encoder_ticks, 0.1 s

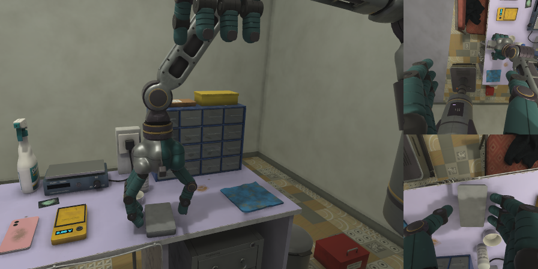R joints 11 67 -14 73 -11 36 1, 763 -378 799, -2 1 -100, 99 -14 -2, 105, tips 0 -68 232, 37 65 235, 0 65 235, -37 65 235. L joints -38 51 -15 64 -6 76 120, 738 -149 1301, 0 0 -100, 0 -100 0, 202, tips 0 120 232, 37 -117 234, 0 -117 234, -37 -117 234. Torso joints 241. Camera 925 339 1257, -36 -89 -29, -93 37 3
2171,2812,1890,2882,1926,2455,2058,105,0,-68,232,37,65,235,0,65,235,-37,65,235,1611,2624,1875,2779,1977,2908,3410,202,0,120,232,37,-117,234,0,-117,234,-37,-117,234,241

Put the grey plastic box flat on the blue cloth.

2171,2810,1890,2888,1926,2448,2059,105,0,-68,232,37,65,235,0,65,235,-37,65,235,1611,2624,1875,2778,1977,2909,3409,202,0,120,232,37,-117,234,0,-117,234,-37,-117,234,241
